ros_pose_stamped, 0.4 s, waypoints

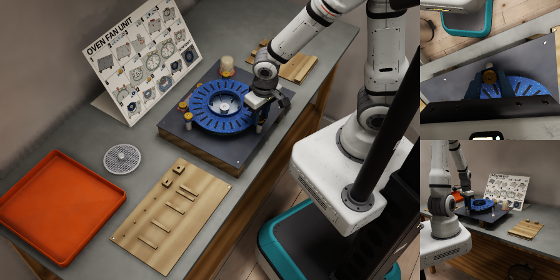R 285 227 129, 0 0 -100, -16 99 0, 31. Base. Camera -401 826 1170, 52 -32 -79, -52 -85 0
pose: {position: {x: 0.2846, y: 0.2272, z: 0.1293}, orientation: {x: 0.081, y: -0.997, z: 0.001, w: 0.001}}
gripper: {position: 0.0307}
base: {forward: 0.0000, left: 0.0000, turn_left: 0.000}

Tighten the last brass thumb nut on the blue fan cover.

pose: {position: {x: 0.2846, y: 0.2270, z: 0.1292}, orientation: {x: 0.066, y: -0.998, z: 0.001, w: 0.001}}
gripper: {position: 0.0000}
base: {forward: -0.0001, left: 0.0000, turn_left: 0.001}
